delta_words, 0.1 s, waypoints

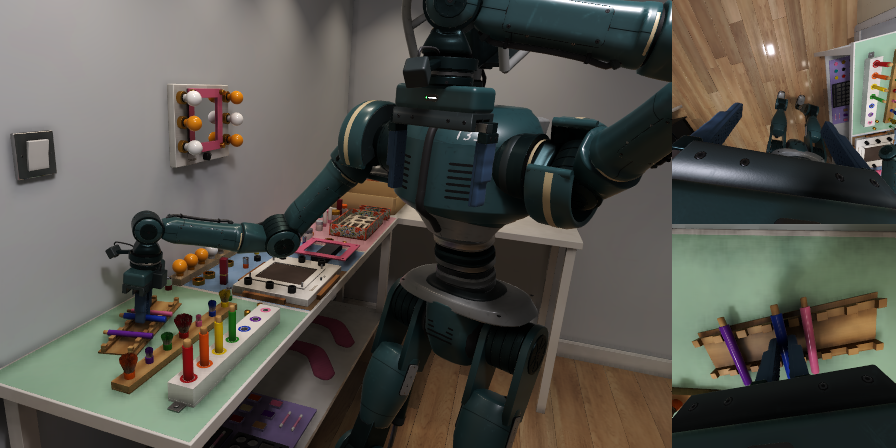R -408 529 1023, -10 100 -1, 8 2 100, 12. L 127 119 606, 0 100 0, -70 0 71, 110. Base. Camera 556, 1 27 96, 100 -5 0

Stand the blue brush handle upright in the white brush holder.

R right 4 up 51 near 1 tipleft 9 close 12 L right 0 B500500500
